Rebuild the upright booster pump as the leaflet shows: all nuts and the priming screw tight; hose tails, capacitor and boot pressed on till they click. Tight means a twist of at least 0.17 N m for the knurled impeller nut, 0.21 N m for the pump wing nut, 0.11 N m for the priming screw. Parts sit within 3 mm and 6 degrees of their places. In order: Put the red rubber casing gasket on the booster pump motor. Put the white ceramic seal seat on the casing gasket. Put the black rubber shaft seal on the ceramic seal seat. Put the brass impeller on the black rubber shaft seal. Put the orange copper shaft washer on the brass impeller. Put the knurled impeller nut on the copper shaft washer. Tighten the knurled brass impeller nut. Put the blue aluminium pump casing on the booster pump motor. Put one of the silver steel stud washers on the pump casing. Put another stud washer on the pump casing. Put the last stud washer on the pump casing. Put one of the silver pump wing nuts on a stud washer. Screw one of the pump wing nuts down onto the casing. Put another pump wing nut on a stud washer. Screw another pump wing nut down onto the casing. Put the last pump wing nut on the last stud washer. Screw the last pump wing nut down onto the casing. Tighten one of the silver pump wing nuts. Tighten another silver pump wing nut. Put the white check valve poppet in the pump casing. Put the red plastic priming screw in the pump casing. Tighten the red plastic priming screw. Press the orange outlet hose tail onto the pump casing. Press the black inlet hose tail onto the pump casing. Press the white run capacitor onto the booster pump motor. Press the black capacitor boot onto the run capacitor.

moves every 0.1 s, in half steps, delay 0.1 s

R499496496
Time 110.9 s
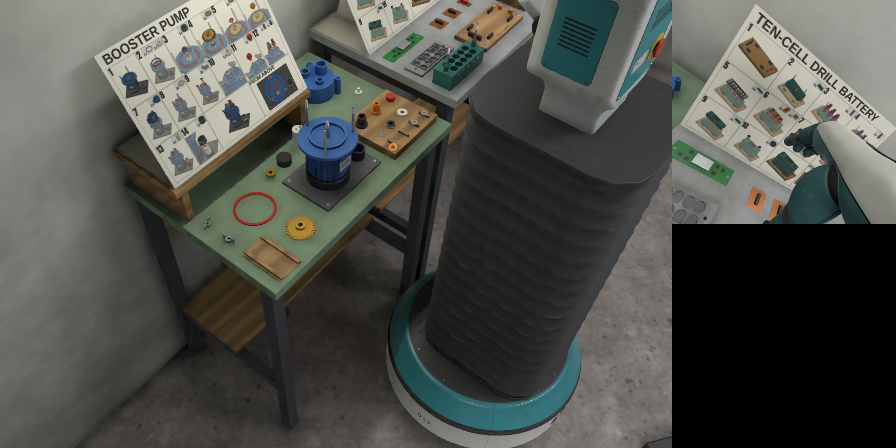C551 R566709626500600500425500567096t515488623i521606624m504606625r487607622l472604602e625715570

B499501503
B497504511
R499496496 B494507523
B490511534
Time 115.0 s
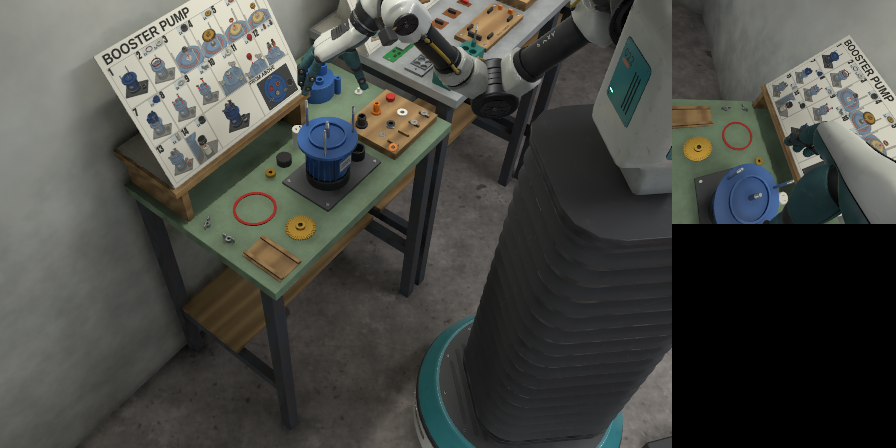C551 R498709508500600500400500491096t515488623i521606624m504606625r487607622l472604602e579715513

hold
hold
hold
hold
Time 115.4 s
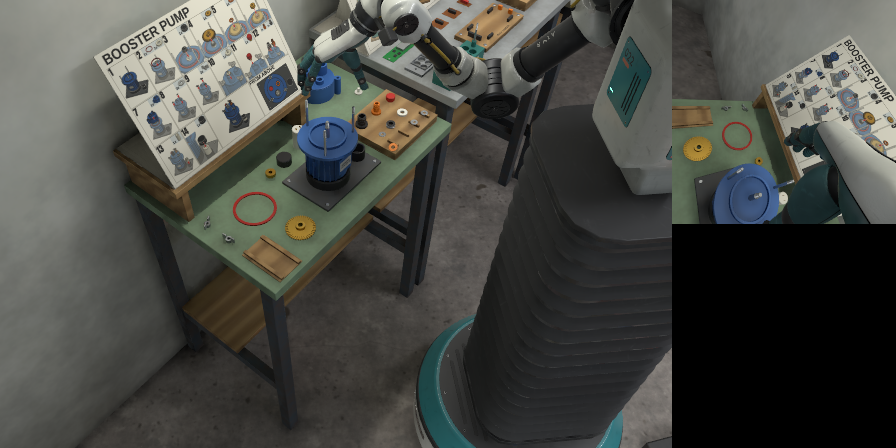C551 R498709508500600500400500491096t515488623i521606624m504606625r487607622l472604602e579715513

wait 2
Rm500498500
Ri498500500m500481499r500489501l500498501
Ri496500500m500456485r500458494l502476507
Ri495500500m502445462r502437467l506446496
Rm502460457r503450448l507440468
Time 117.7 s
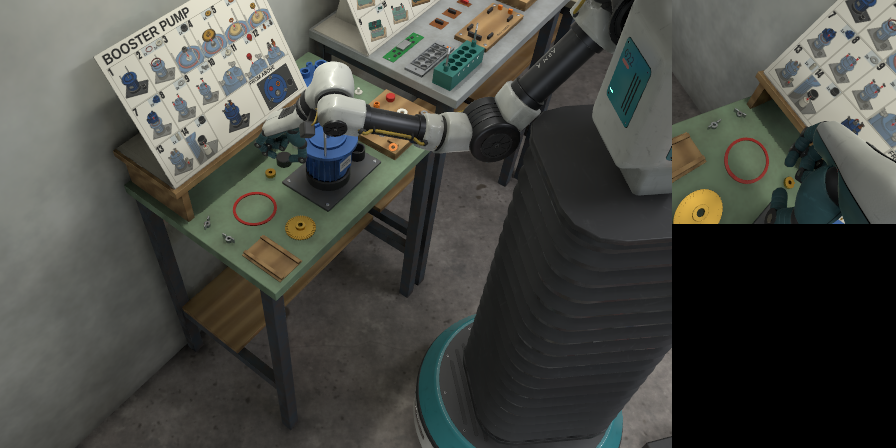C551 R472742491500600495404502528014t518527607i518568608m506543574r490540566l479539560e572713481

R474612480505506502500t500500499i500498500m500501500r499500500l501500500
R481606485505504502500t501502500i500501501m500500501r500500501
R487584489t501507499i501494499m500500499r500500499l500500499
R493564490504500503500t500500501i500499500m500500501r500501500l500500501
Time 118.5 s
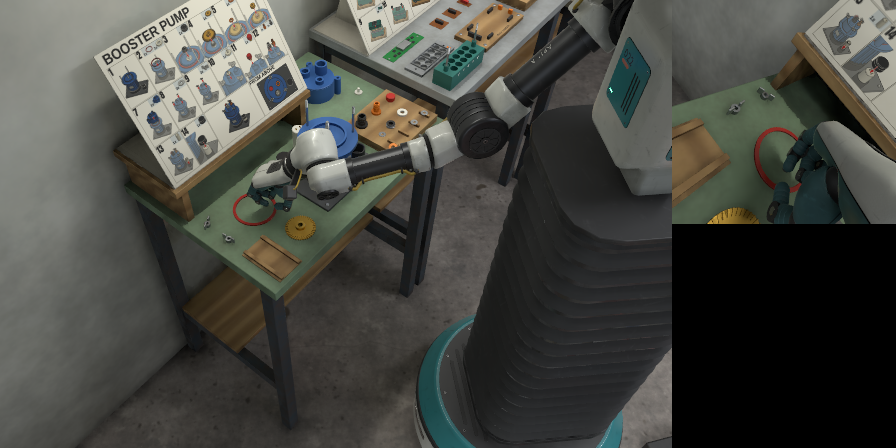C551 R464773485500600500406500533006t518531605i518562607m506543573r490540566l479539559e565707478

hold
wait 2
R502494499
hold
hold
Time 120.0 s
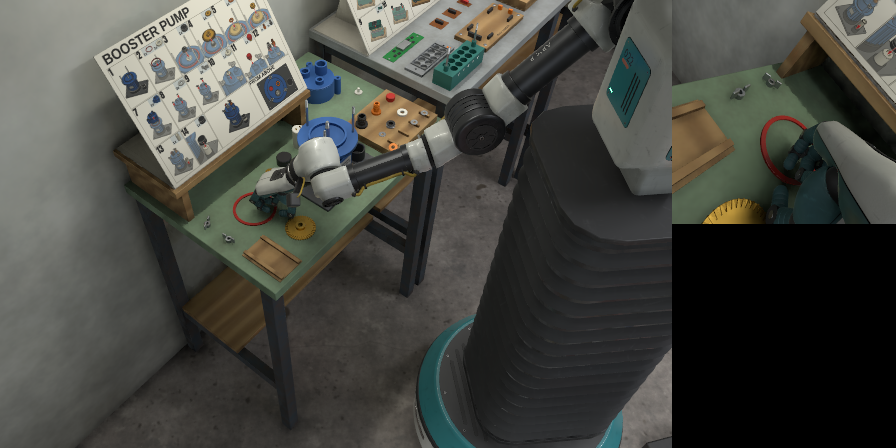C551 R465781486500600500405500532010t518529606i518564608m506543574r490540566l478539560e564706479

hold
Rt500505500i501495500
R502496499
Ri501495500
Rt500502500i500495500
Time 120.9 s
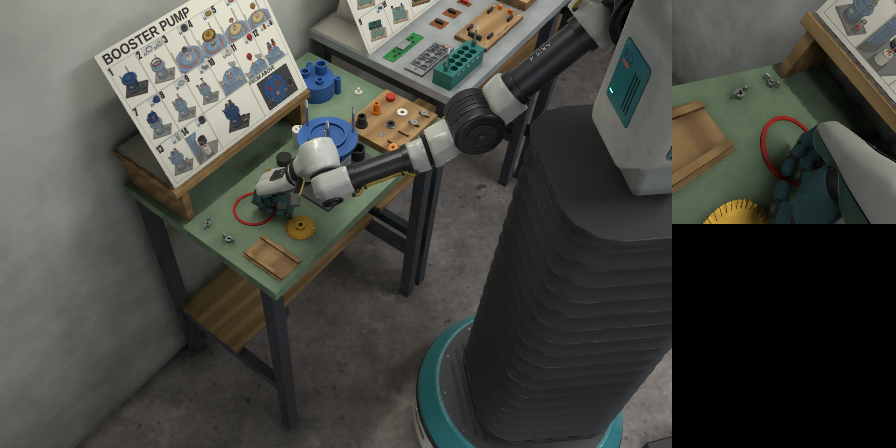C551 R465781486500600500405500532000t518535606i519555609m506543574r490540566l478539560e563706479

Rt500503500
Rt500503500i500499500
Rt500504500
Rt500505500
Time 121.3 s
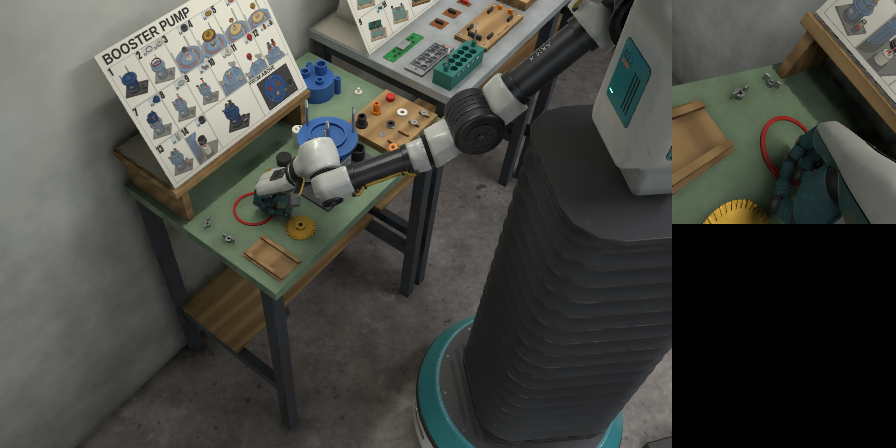C551 R465781486500600500405500532000t518539607i519552608m506543574r490540566l478539560e563706479

R502498499t500501499i500498499
Rt501503497i501495497m500500498r500500497l501500498
Rt501504497m500500497l501500497
Rm500500497r500500497
Rt500504498m500500497r500500497l500500497
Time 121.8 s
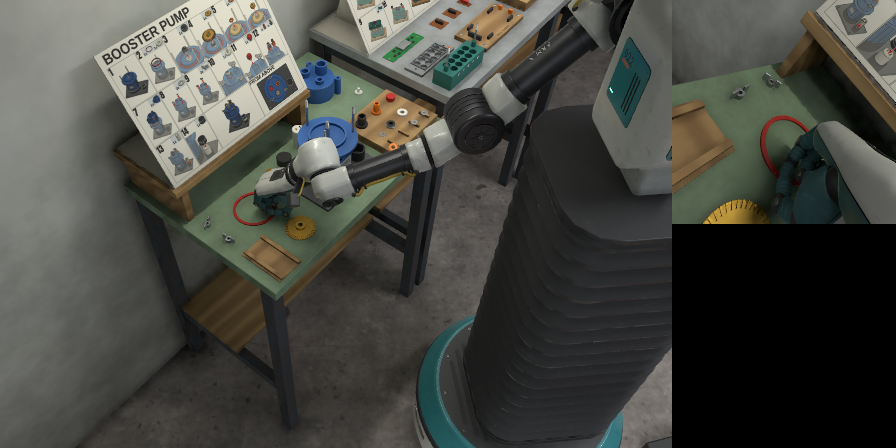C551 R464781486500600500405500532000t518540606i520551608m506543571r490540564l479539557e563706479

Rm500500497r500500497
Rm500500497r500500497l500500498
Rm500500497r500501497l501501498
Rm500500497
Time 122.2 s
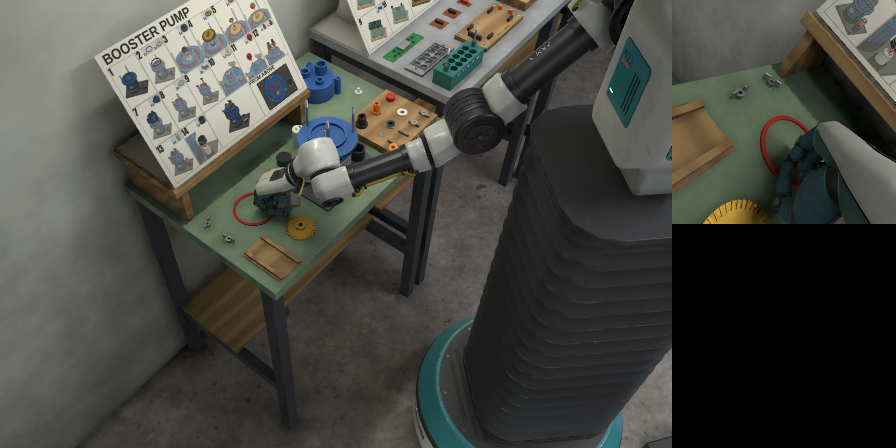C551 R464781486500600500405500532000t517540606i520551608m506543568r490540560l479539555e563706479

Rl500500499
Rt500502498i500498498m500501500
Rt500496501i499505500m500501503r500500502l500500502
Rt500491500i498512500m500500504r500499506l500499503
Rt500490502i498513501m500498505
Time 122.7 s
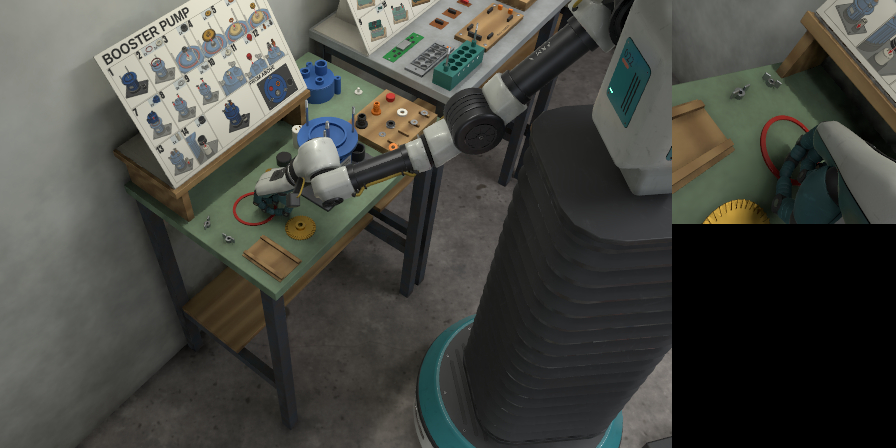C551 R464781486500600500405500532000t517538606i519554607m506544567r490541560l479540554e563706479

Rm500498504r500500504l500500502
Rt500497500m500499503l500500502
Rm500501503r500500502
Rl500500502
hold
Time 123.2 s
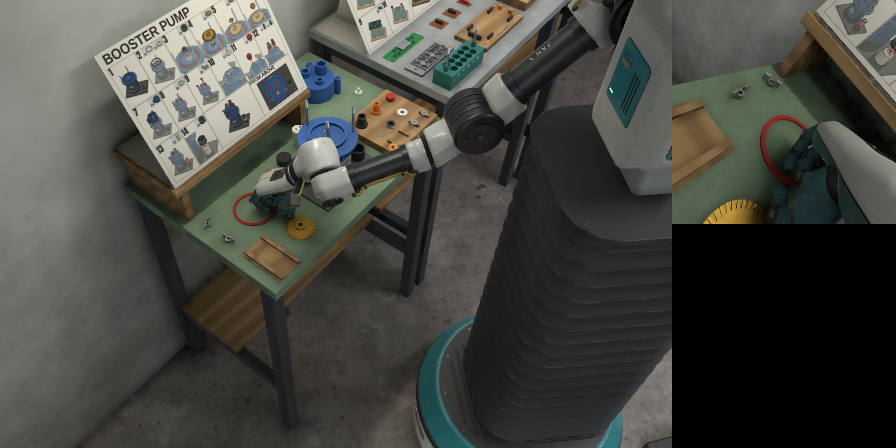C551 R464781486500600500405500532009t517530607i517565608m506542573r490540565l478539558e563706479

hold
R504488498l501500501
R504474498
R504464498
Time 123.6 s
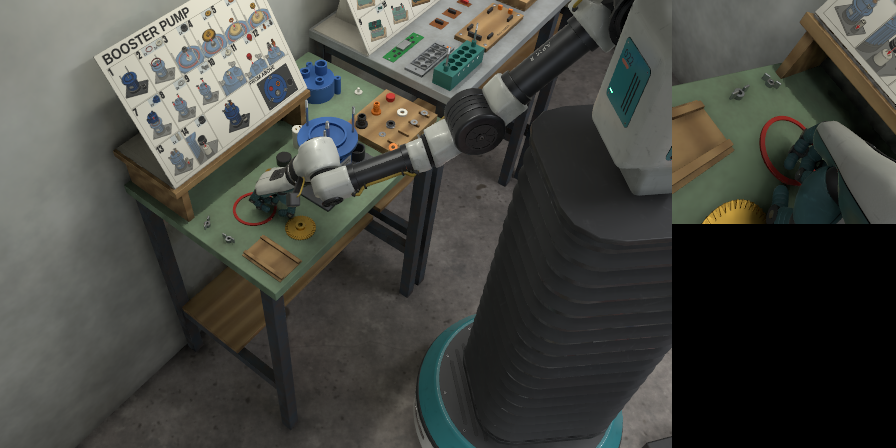C551 R465780486500600500405500532010t517529607i517565608m506543574r490540566l479539559e564706479

R502462499
R504472498
hold
hold
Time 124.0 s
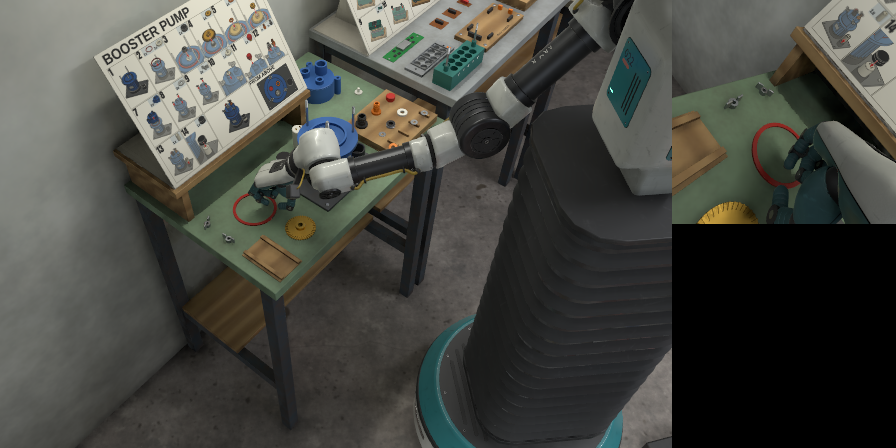C551 R465774486500600500405500532010t517529607i517565608m506543574r490540566l479539560e566708479

R502496499500498500500
hold
hold
R502500499
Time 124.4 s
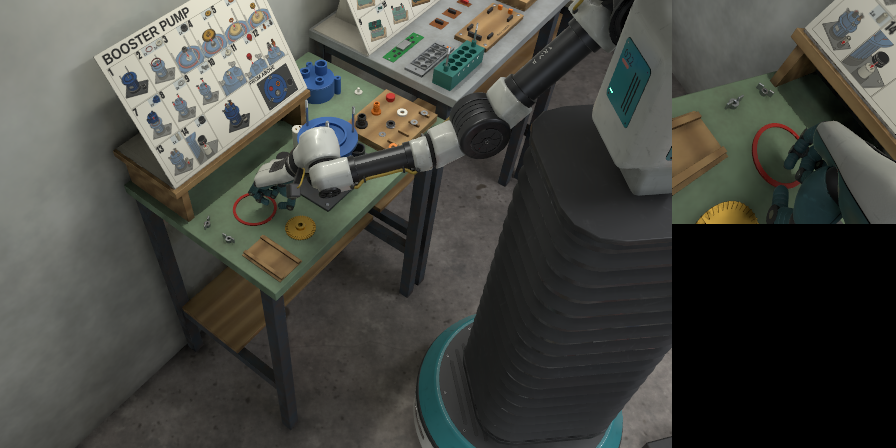C551 R465774486500600500405500531010t517529607i517565608m506543574r490540566l479539560e566709479

R500512500500502500500
R500524500
R500528500
R499524498
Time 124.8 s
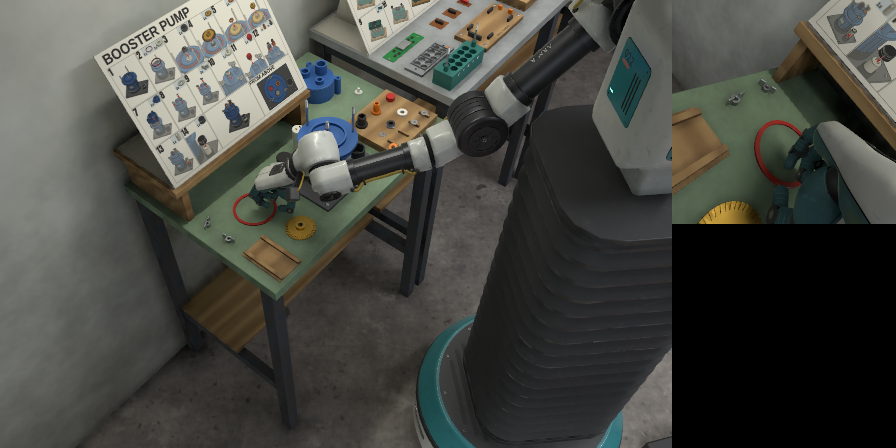C551 R465778487500600500405500532010t517529607i517565608m506543574r490540566l479539560e565707479

R502514499
R502504499
R504500498
hold
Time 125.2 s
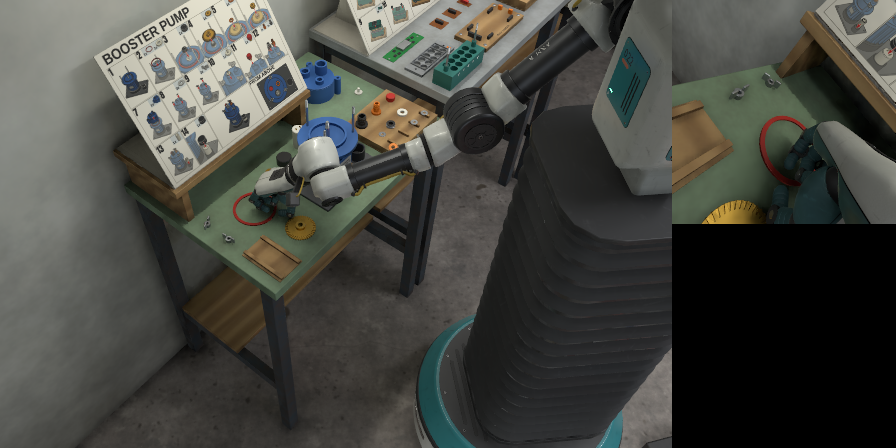C551 R464781487500600500405500532010t517529607i517565608m506543574r490540566l479539560e563706479

hold
Rt500505500i501494500
hold
Ri501494500
Ri500494500
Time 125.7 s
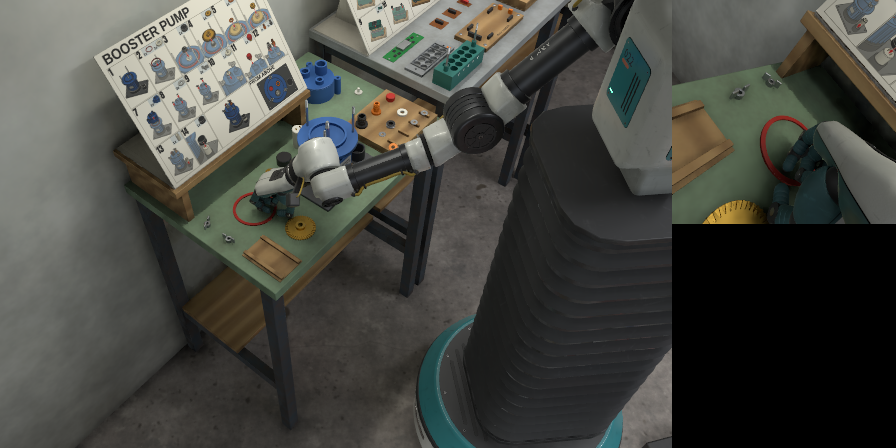C551 R464781487500600500405500532004t517533607i518561608m506543574r490540566l479539560e563706479

Rt500501500i500494500
Rt500502500i501494500
Rt500503500i501495499
Rt500503500
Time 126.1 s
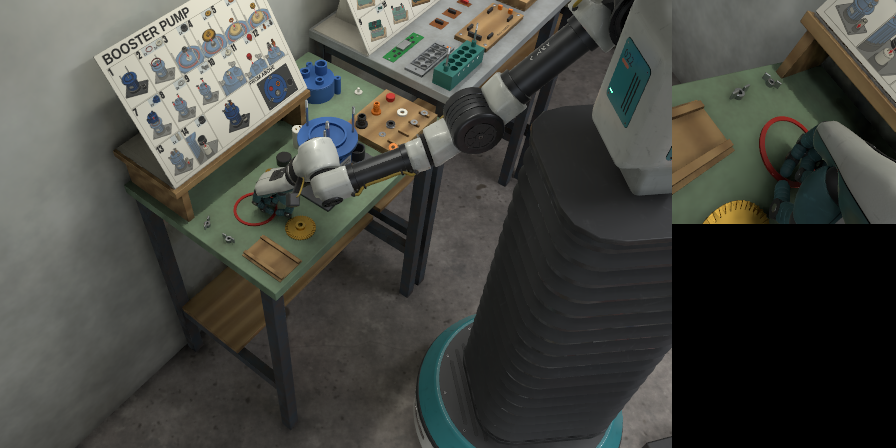C551 R464781487500600500405500532000t517535607i519554609m506543574r490540566l479539560e563706479

Rt500499499i500499499
Rt501501498i501497498m500500499r500501499l500500499
Rt501502498i501496498m500500497r500500497l500500497
Rt501504498i501496498
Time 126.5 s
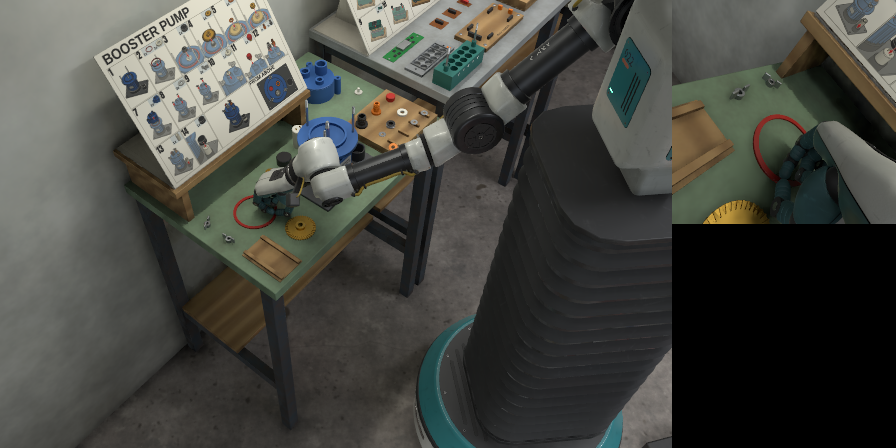C551 R464781487500600500405500532000t517536606i520551608m506543574r490540566l479539559e563706479

R502498499m500500497r500500497l500500497
Ri500498499m500500497r500500497l501500498
Rt500503499m500500497r500500497l501501498
Rm500500497r500500497l500501498
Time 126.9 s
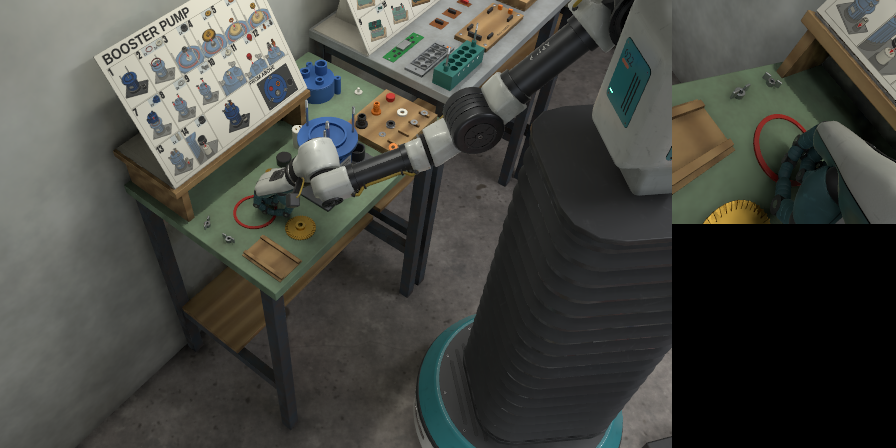C551 R464781486500600500405500532000t518538605i520549607m507543570r491540562l479539556e563706479

Rm500500497l500500498
Rt500503499r499501498l500501498
Rm500501498
hold
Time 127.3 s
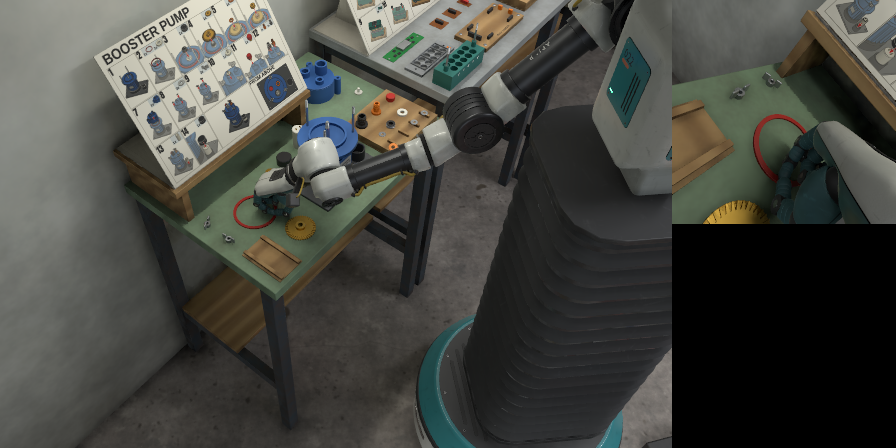C551 R464781487500600500405500532000t517538605i520549607m507544565r490541559l479541553e563706479

Rt500502499i500500499m500501500
Rt500497501i499506500m500500504r500500502l500500502
Rt500492502i498513501m500499507r500499506l501498506
Rt500491501i498513501m500498505l500499504
Rt500492501m500499504r500500504
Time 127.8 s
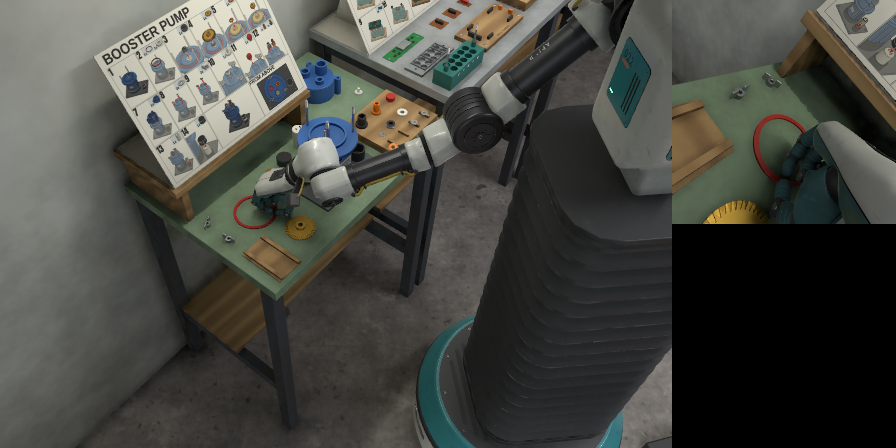C551 R464781487500600500405500532002t517534606i519559607m507543570r490540563l479540556e563706479

Rt500497500m500500502r500500502l500500502
Rm500501503
Rr500500501
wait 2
R502486499
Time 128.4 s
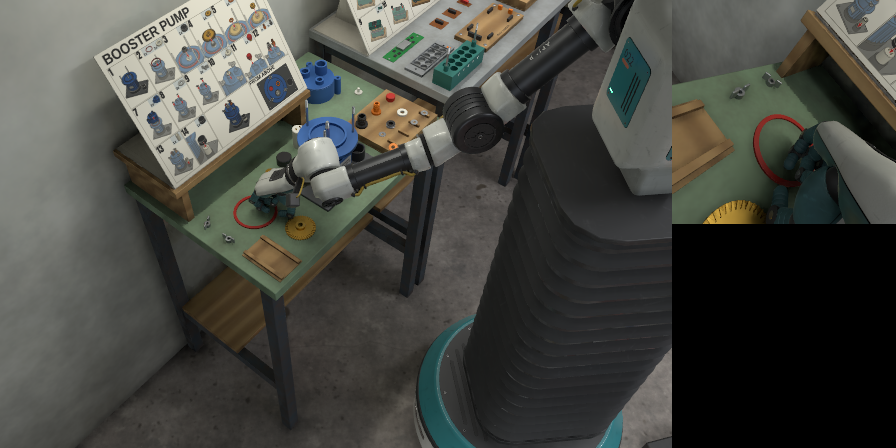C551 R464781487500600500405500532010t517529607i518564608m507543575r490540566l479540559e563706479

R504472498
R504460498
R504462498
R502470499
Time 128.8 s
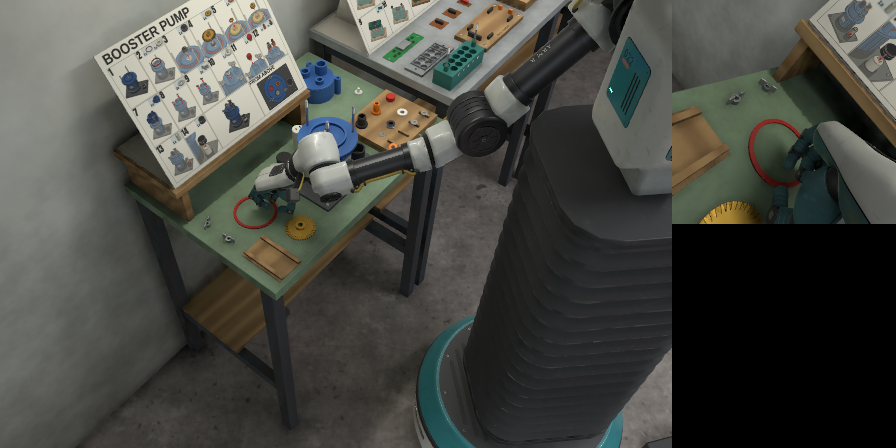C551 R464777487500600500405500532010t517529607i518564608m507543575r490540566l479540559e565707479

hold
hold
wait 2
R501498497501500502500
R503510492
